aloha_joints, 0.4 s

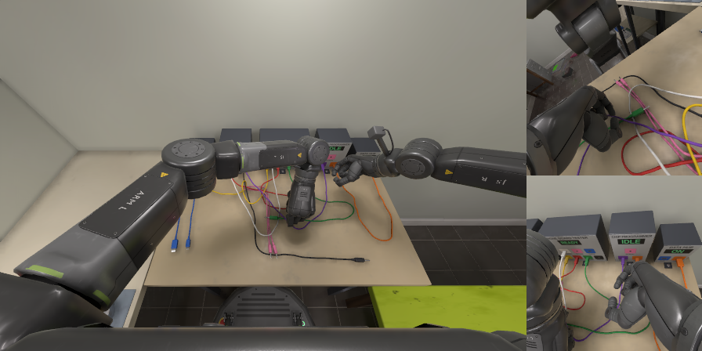R joints 109 67 -129 114 -95 29 -105, 438 -219 911, -16 65 -74, 92 -17 -34, 8, tips 17 31 106, 18 64 108, 7 44 74, -10 40 66, -22 39 60. L joints 77 -10 -97 58 -72 99 69, 354 -81 835, 6 14 -99, 100 -7 5, 0, tips 18 -38 104, 19 -57 106, 7 -43 73, -10 -40 65, -21 -39 58. Torso joints 300. Base. Head 0 50. Camera 86 -3 1384, 61 0 -79, 0 -100 0
[1.348, -0.180, -1.701, 1.018, -1.251, 1.725, 1.203, 0.00, 0.018, -0.038, 0.104, 0.019, -0.057, 0.106, 0.007, -0.043, 0.073, -0.010, -0.040, 0.065, -0.021, -0.039, 0.058, 1.899, 1.177, -2.249, 1.993, -1.660, 0.511, -1.829, 0.08, 0.017, 0.031, 0.106, 0.018, 0.064, 0.108, 0.007, 0.044, 0.074, -0.010, 0.040, 0.066, -0.022, 0.039, 0.060, 0.300, 0.000, 0.000, 0.000, 0.001, 0.873]

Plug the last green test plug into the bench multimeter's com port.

[1.293, -0.119, -1.690, 1.064, -1.316, 1.713, 1.192, 0.02, 0.018, -0.034, 0.106, 0.019, -0.060, 0.107, 0.006, -0.044, 0.073, -0.010, -0.040, 0.065, -0.021, -0.039, 0.060, 1.900, 1.178, -2.249, 1.994, -1.659, 0.512, -1.829, 0.08, 0.017, 0.031, 0.106, 0.018, 0.063, 0.107, 0.007, 0.044, 0.074, -0.010, 0.040, 0.066, -0.021, 0.039, 0.060, 0.300, 0.000, 0.000, 0.000, 0.001, 0.873]
